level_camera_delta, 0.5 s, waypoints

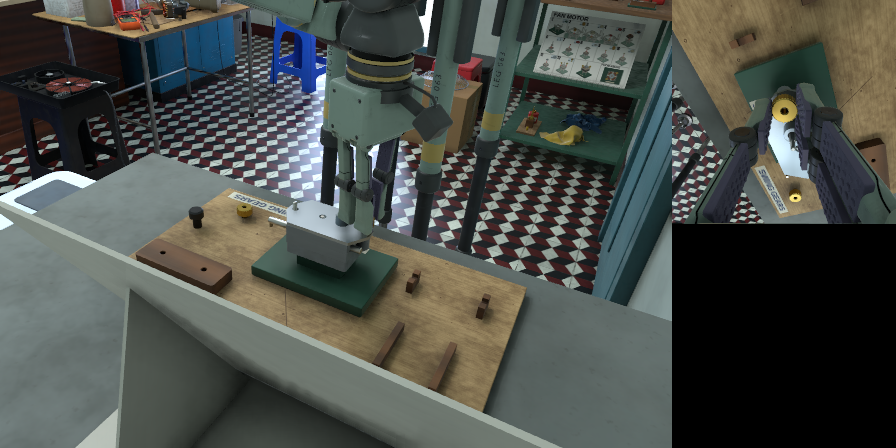R 50 315 513, 0 100 0, -73 0 -68, 19. Camera 437, 3 55 83, 100 -5 0

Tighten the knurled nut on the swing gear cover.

R500501500500509500515
